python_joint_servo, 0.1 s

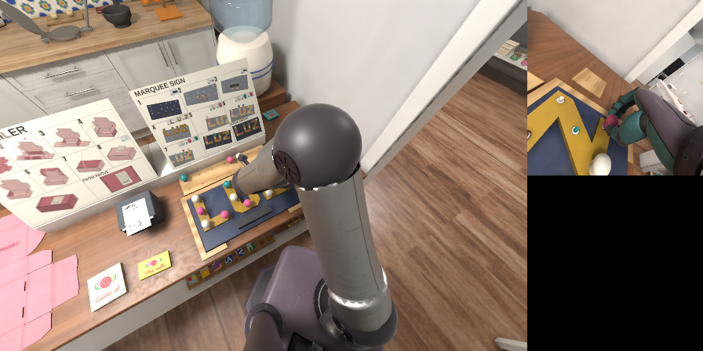R joints -63 38 3 113 117 -63 -32, 364 270 61, 21 -15 -97, 79 -55 26, 18, tips 15 30 124, 23 62 126, 6 63 125, -10 42 56, -22 42 51. Torso joints 689. Base. Camera 2 186 718, 46 22 -86, 44 -90 0
arm.servo_j([-1.095, 0.667, 0.051, 1.972, 2.043, -1.100, -0.553])
arm.gripper.move(0.018)
arm.move_thumb(0.015, 0.030, 0.124)
arm.move_index(0.023, 0.062, 0.126)
arm.move_middle(0.006, 0.063, 0.125)
arm.move_ring(-0.010, 0.042, 0.056)
arm.move_little(-0.022, 0.042, 0.051)
torso.move(0.689)
base.move(0.000, 0.000, 0.000)

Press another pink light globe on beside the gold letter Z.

arm.servo_j([-1.099, 0.702, 0.048, 1.966, 2.031, -1.087, -0.525])
arm.gripper.move(0.003)
arm.move_thumb(0.018, 0.055, 0.114)
arm.move_index(0.021, 0.047, 0.120)
arm.move_middle(0.005, 0.050, 0.119)
arm.move_ring(-0.011, 0.042, 0.057)
arm.move_little(-0.021, 0.041, 0.051)
